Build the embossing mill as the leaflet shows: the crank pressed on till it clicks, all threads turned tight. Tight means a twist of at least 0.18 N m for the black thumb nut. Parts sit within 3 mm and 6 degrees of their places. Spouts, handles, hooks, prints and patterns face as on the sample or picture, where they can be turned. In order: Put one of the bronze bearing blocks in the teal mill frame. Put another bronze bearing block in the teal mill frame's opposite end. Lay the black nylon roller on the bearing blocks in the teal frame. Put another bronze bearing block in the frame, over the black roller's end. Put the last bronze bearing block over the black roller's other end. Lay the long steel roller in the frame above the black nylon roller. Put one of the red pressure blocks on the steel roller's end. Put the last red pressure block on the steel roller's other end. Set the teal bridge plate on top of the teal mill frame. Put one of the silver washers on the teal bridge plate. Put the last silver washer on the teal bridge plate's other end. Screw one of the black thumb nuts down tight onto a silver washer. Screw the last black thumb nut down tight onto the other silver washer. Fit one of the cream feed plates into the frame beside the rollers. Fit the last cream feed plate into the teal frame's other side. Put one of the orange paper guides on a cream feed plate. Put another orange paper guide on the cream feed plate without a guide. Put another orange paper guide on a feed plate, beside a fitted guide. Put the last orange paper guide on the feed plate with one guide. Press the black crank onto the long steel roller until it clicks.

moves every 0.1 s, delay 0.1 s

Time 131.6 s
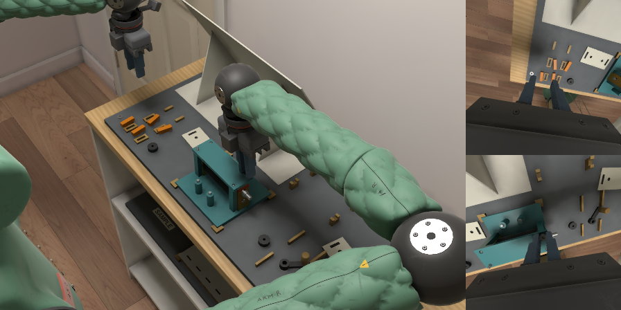C547 R506727451509599489560486422013e561653348 L440717525500600500561500421030e320691548

R501499498
R501500498502500502500
R500501498505500504500
R500502498507500505500
R500503499507500505500
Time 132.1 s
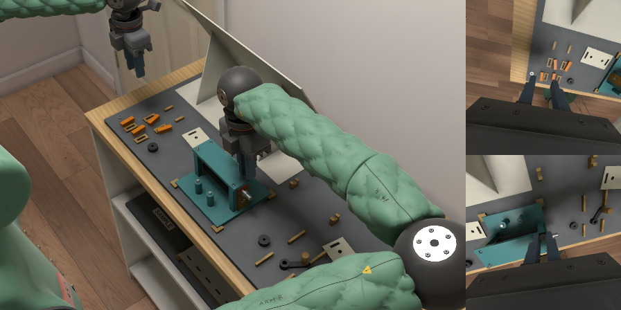C547 R506728451506599492561490421013e563655346 L440717525500600500561500421030e320691548

R500504498505500504500
R500502498503500502500
hold
hold
R499498499500500500510
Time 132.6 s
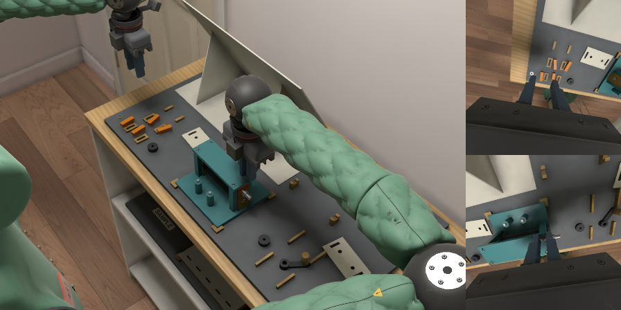C547 R506729451500600500561500421013e565660340 L440717525500600500561500421030e320691548

hold
hold
R500499498
hold
hold
hold
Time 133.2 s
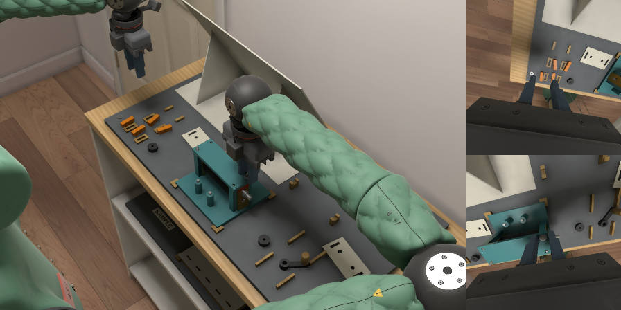C547 R506729451500600500561500421023e565660340 L440717525500600500561500421030e320691548

hold
R501490497e498495501 L496507498
R504481492 L491517498500500500504
R511477480 L484528497
R518479467 L480535497500500500497
R524485458e504503453 L478541496
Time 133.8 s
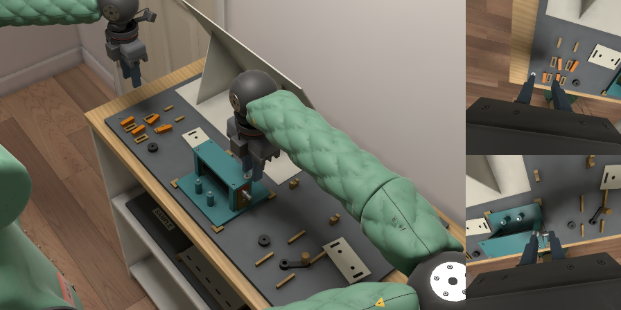C547 R509723446500600500561500421023e565657335 L436726524500600500561500421034e315694546

R528490453e502505448 L478542497
R530492452e501509445 L480539498
R529493452e499512446 L484532498
R528493452e497512447 L490523499
R528493452e494512446 L494517498
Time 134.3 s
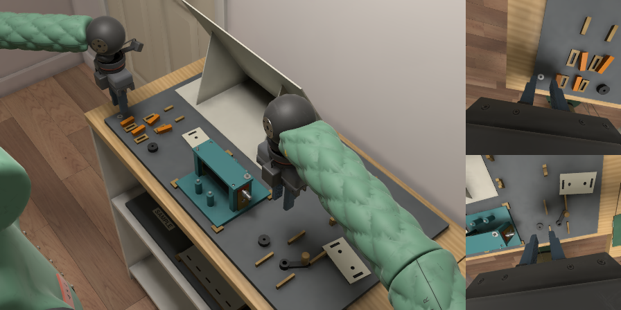C547 R525718420500600500561500421023e565661299 L425747524500600500561500421027e301700539

R528492453e492513448 L497507498
R527493454e490513451
R523494460
R519497467 L500499500
R514501477
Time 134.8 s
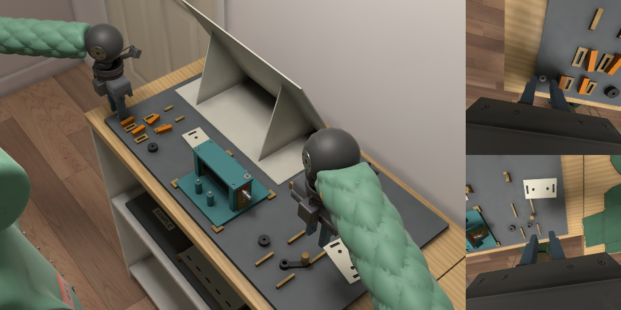C547 R537715400500600500561500421023e560666277 L425749523500600500561500421027e299700538

R509504485
R504504492
hold
hold
hold
L500498498
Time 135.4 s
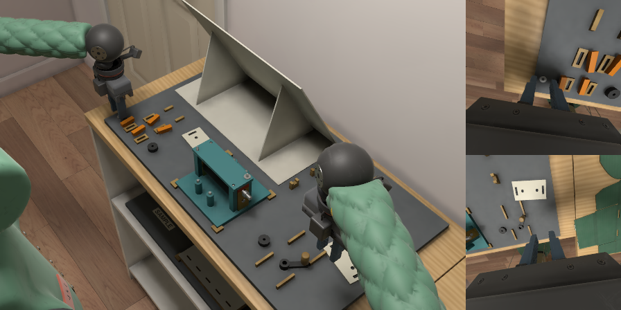C547 R541717394500600500561500421023e558670270 L425750524500600500561500421027e300700538

hold
hold
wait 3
L499499500
hold
hold
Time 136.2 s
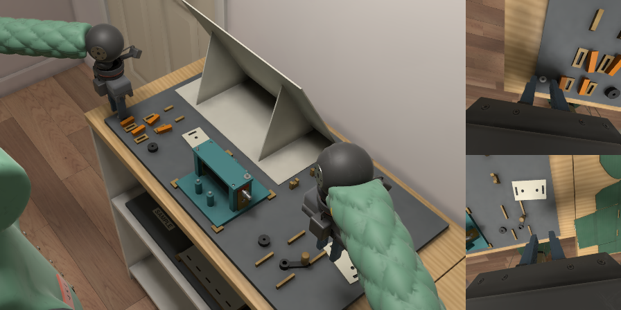C547 R541717394500600500561500421023e558670270 L425750524500600500561500421027e300700538

hold
L500502499
L499506500
L499507500
L500504499
L500502498
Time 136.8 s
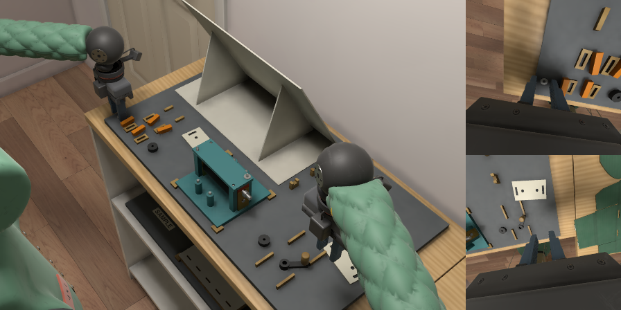C547 R541717394500600500561500421023e558670270 L425752524500600500561500421027e299701538

hold
hold
L500499499500500500473
hold
hold
hold
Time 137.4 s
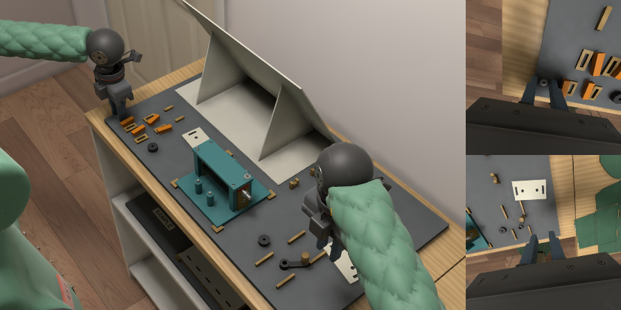C547 R541717394500600500561500421023e558670270 L425753524500600500561500421014e299701538

hold
hold
L501490497
L504480494
L513473485500500499500
L523473476499500499500
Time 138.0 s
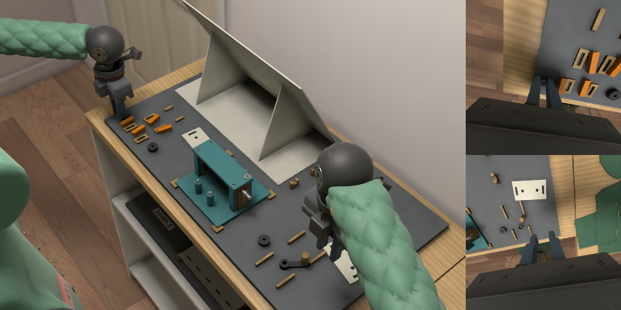C547 R541717394500600500561500421023e558670270 L425749523500600500561500421013e300700539

L532476467498500499500
L537480463497500498500e550488522
L538483461497500498500e553486521
R499498498 L537483461498500498500e555485519
L537483460498500498500e558485517
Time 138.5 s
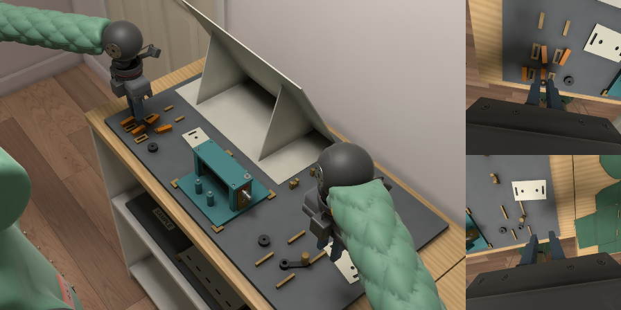C547 R541717395500600500561500421023e558670270 L442738508503600496561496421013e321695548

L538483461497500498500e559484514
L538484462497500498500
L538484461497500498500
L536484462498500498500
L535485463498500498500
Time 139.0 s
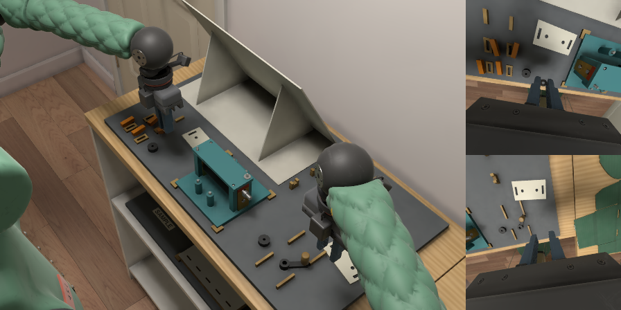C547 R541717394500600500561500421023e558670270 L462730488505600492561491421013e350687555

L531487468498500498500e549488501
L525491474498500498500
L518496481
L511501487499500499500
L505502494
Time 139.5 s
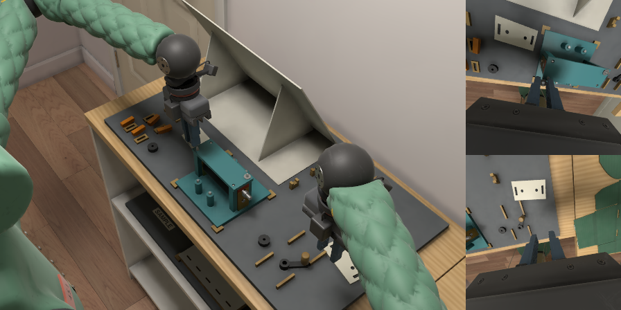C547 R541717394500600500561500421023e558670270 L477725473508599490560487421013e374681555

hold
hold
hold
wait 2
R499499500
L499499501
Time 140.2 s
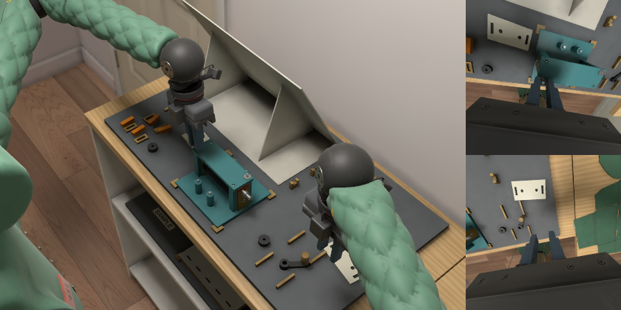C547 R541717394500600500561500421023e558670269 L478726471508599489560486421013e376682555

hold
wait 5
L499500500
L499502500
L499502500
L499501499
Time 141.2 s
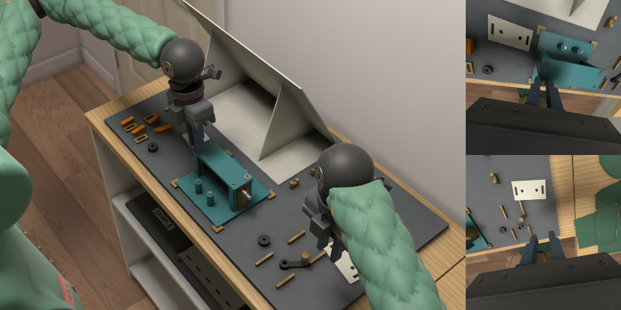C547 R541717394500600500561500421023e558670270 L478727472508599489560486421013e375682555

hold
L500500498
L500500499502501501500
L499501500505500503500
L499502500507500505500
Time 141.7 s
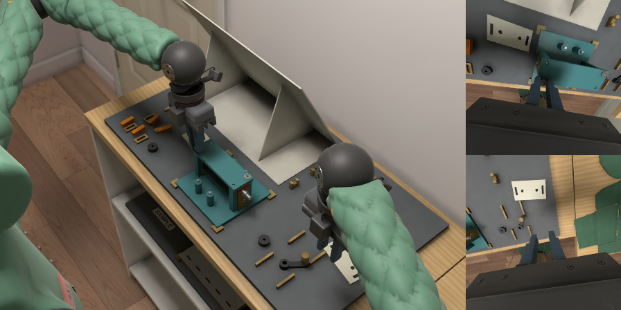C547 R541717394500600500561500421023e558670270 L479728471507599491560488421013e377682555

L499503499507500505500
L499503499506500504500
hold
L499499500501500501500
hold
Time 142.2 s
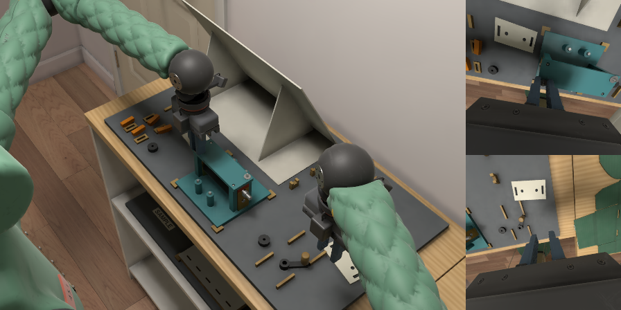C547 R541717394500600500561500421023e558670270 L479729471500600500561500421013e384679554

hold
L499499500500500500510
hold
hold
hold
hold
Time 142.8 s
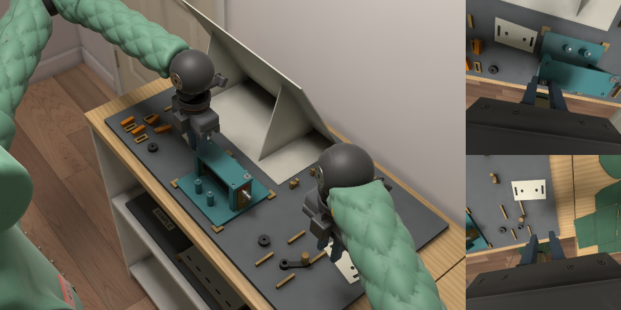C547 R541717394500600500561500421023e558670270 L479729471500600500561500421023e384679554

hold
L498490500
L497481501e498492499
L490477506e488491500
L482481512
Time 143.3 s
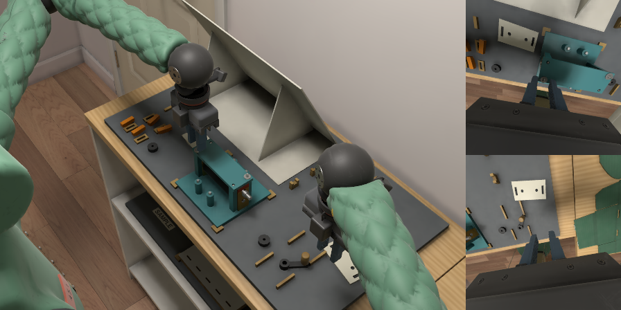C547 R541717394500600500561500421023e558670270 L478725472500600500561500421023e383677554

L473498519
L468518524500500500516
L466529526
L466530526
L467529524e453521499
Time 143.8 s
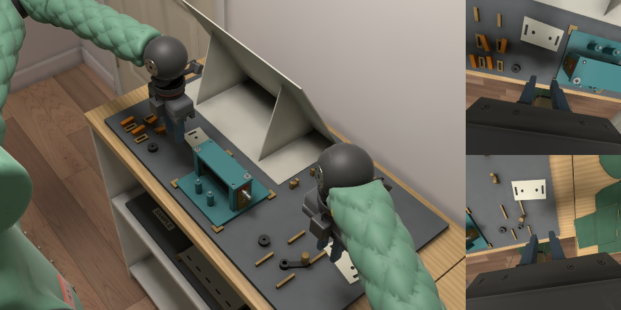C547 R541717394500600500561500421023e558670270 L464730483500600500561500420038e364682556

L470527522e456517497
L474524518
L479521515
L487516509
L492512505
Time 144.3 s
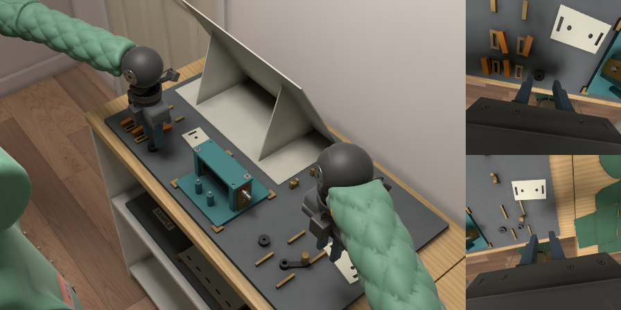C547 R541717394500600500561500421023e558670270 L450744493500600500561499420039e341691554

L497506502
hold
hold
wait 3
L500498498
hold
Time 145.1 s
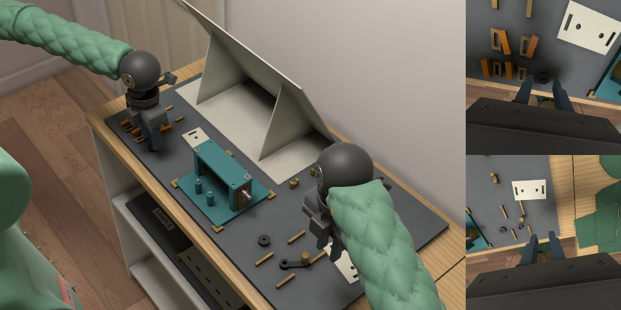C547 R541717394500600500561500421023e558670270 L449746494500600500561500421039e338693553

hold
hold
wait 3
L500503499
L500508499
L499511499
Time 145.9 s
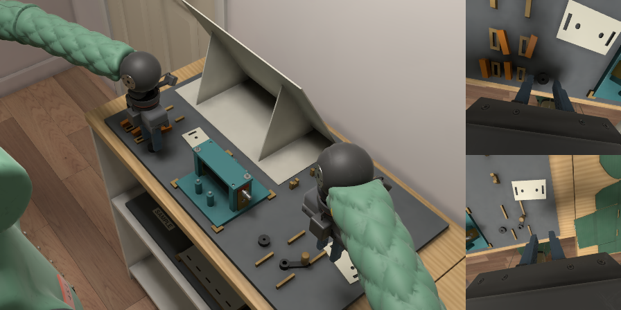C547 R541717394500600500561500421023e558670270 L449747494500600500561500421039e338693553

L499510500
L499506500
L500502499
hold
hold
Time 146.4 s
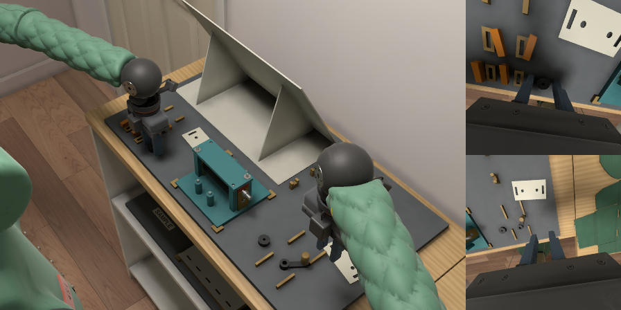C547 R541717394500600500561500421023e558670270 L449751494500600500561500420039e338695553

L499499499500500500461
hold
hold
hold
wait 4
L504490496500493499500
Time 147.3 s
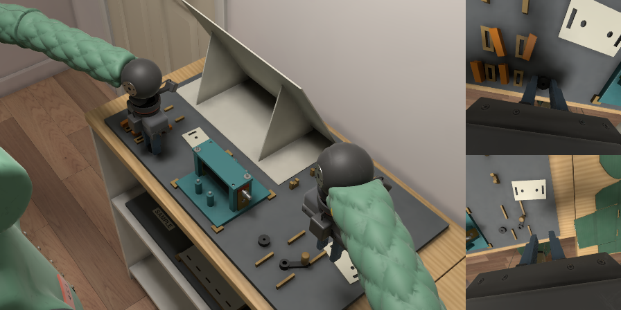C547 R541717394500600500561500421023e558670270 L449752494500600500561500420024e338695553

L509480492501485499500
L518472485501475498500e530484505
L525469479500468496500
L531466474499464495500
L532466473499462495500
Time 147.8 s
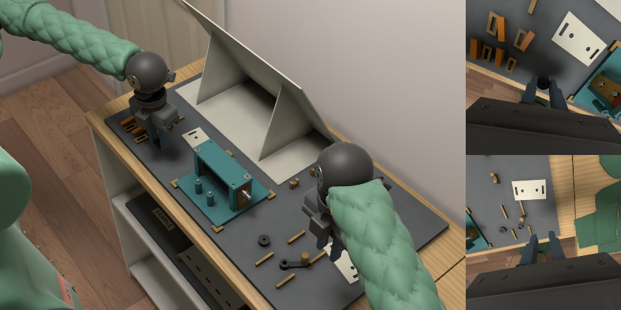C547 R541717394500600500561500421023e558670270 L456742488503600501583498444024e348690555

L532466473498462495500e550476499
L531467473498462495500
L529471476498466496500
L525478478498472496500
L517493485498482497500
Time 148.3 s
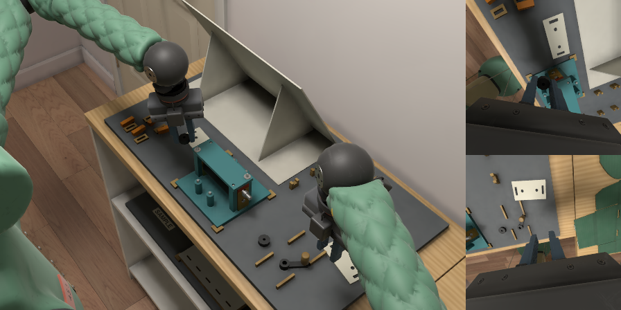C547 R541717394500600500561500421023e558670270 L473725475510599503599490508024e372677555

L509504492499492498500
L503506497
hold
hold
L498499500500499500500
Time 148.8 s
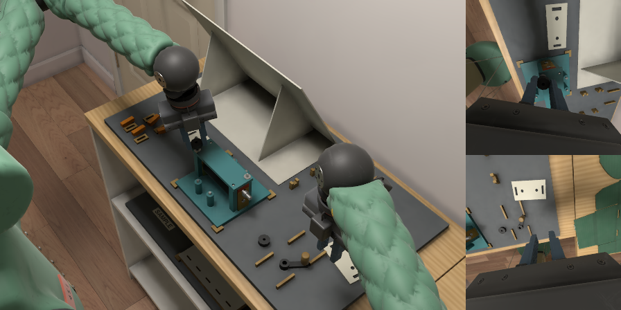C547 R541717394500600500561500421023e558670270 L478725471512599503596487524024e379676554

hold
hold
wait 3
L498499500
hold
hold
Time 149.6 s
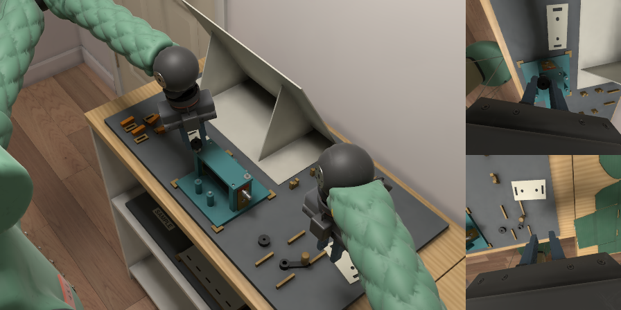C547 R541717394500600500561500421023e558670270 L478725471512599503596487525024e379676554

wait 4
L499500500
L499501500
L499501500
L500501500
hold
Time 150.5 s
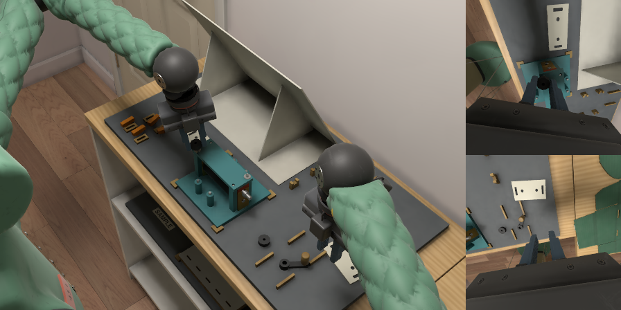C547 R541717394500600500561500421023e558670270 L478726471512599503596487525024e379676554

L500500500
L500500500499501502500
L500500500498501507500
L499500500498500509500e514497498
L499501500498499507500
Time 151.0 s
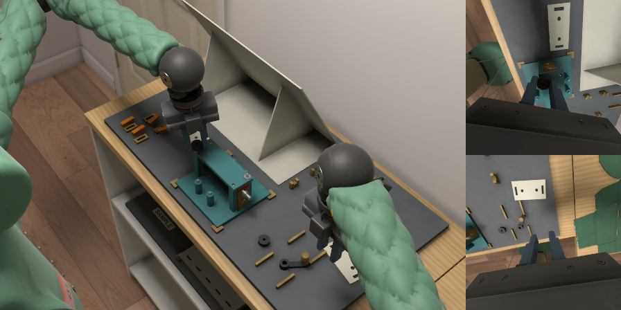C547 R541717394500600500561500421023e558670270 L478727471506600501597494524024e381677554

L499501499499500504500
L499500500
L499499500500500499500
hold
hold
hold
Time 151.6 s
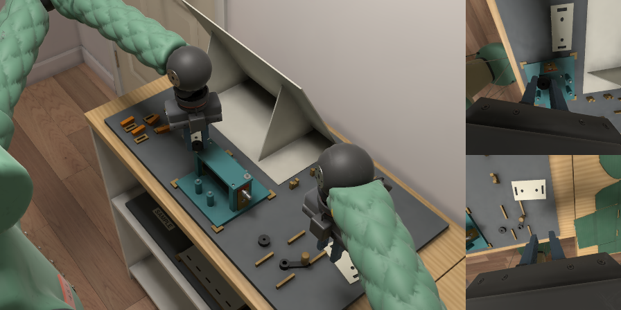C547 R541717394500600500561500421023e558670270 L478727471502600500597498524024e383676554

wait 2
L499499500501522499500
L499499500501544499500
L499499500501554499500e503510501
L499499500502554499500
L499499500502554499500
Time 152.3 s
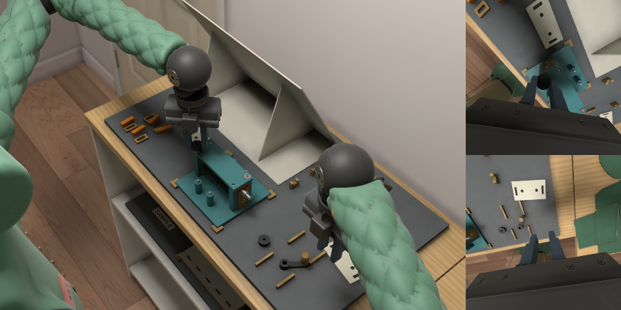C547 R541717394500600500561500421023e558670270 L478727471502600500597498475024e383678554

L499499500502555499500e503508501
L499498500502554499500
L499498500502555499500
L499498500503554500500
L499498500503555500500e507508500
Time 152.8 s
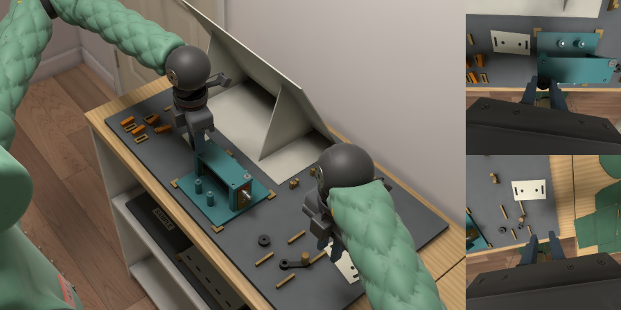C547 R541717394500600500561500421023e558670270 L478727471503600499534498406024e383682555

L499498500503554499500
L499498500504554499500e506506500
L499498500504555499500
L499498500504554498500
L499498500503553498500e504508500
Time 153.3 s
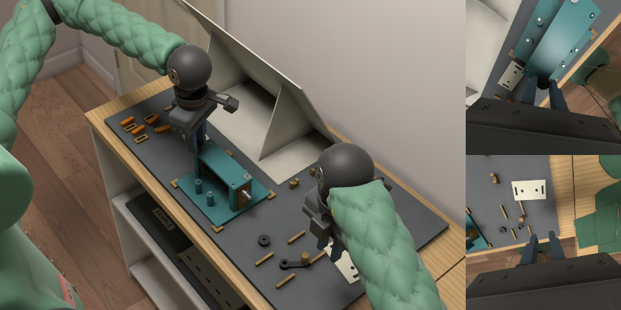C547 R541717394500600500561500421023e558669269 L478727471501600499440500420024e385686555

L499498500503553498500
L499498500503553498500e503505500
L499498500502554498500
L499498500502554498500
L499498500502554498500e504509499
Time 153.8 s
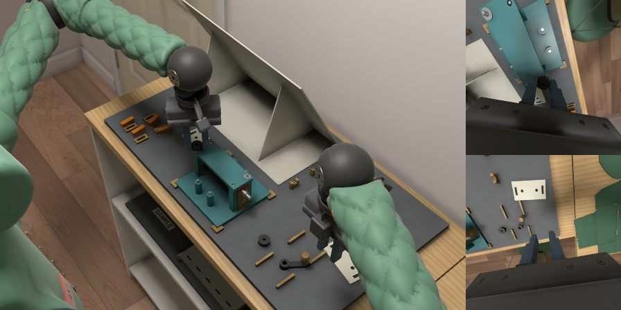C547 R541717394500600500561500421023e558670269 L478727471501600500400501505024e386689555

L499498500502554499500
L499498500501555499500
L499498500501554499500e503508499
L499498500502555500500
L499498500502553499500
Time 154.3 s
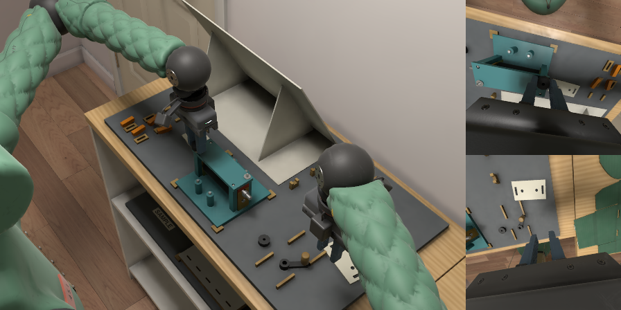C547 R541717394500600500561500421023e558670270 L478727471502600500449501586024e387694555

L499498500503554499500e505507499
L499498500503555499500
L499498500503551499500
L499498500503532499500
hold
